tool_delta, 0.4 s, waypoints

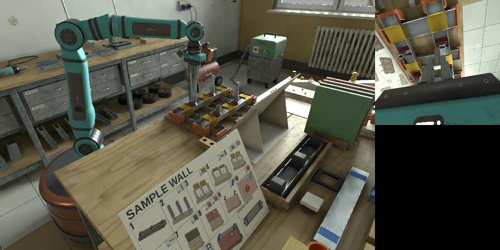R 23 434 1154, 0 100 -1, -72 0 70, 14. Base. Camera 664, -2 53 85, 100 4 0

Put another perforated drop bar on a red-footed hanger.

R490517510499500500486 B500500500
